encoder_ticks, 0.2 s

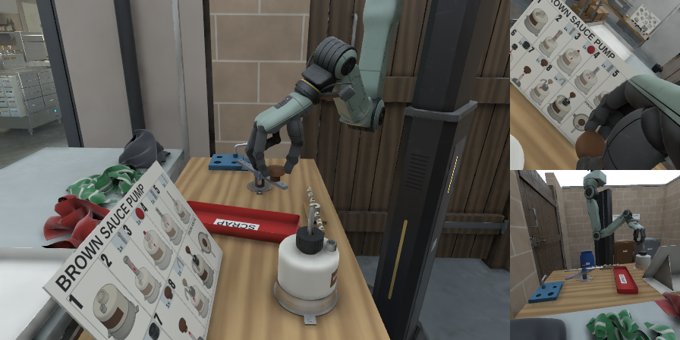R joints -98 1 126 -26 -97 35, 91 448 268, 1 0 -100, 61 80 1, 33, tips 20 30 148, 31 81 150, 8 82 150, -14 52 67. Torso joints 778. Base. Camera -317 974 531, 62 -69 -38, -74 -67 1
930,2056,3476,1752,941,2451,33,20,30,148,31,81,150,8,82,150,-14,52,67,778,0,0,2048

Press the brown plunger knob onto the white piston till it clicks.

852,2099,3454,1722,892,2490,18,23,64,137,29,64,145,8,65,143,-13,52,67,778,0,0,2048
